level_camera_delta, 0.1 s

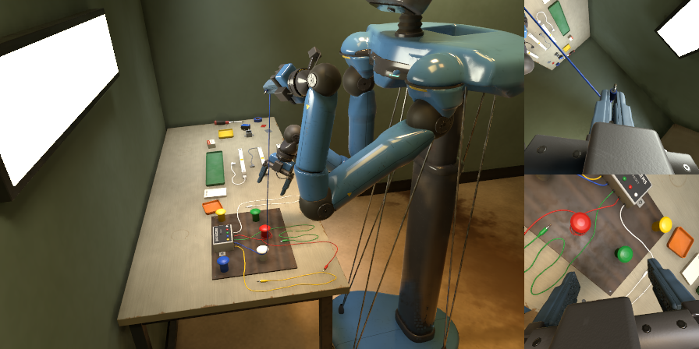R -19 759 1367, -43 90 -6, -82 -36 43, 94. L 2 292 1082, -55 24 80, -57 -81 -14, 7. Base. Camera 1706, -3 46 89, 100 7 0

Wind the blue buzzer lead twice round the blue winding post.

R500500500 L482481452498495499493 B500500500
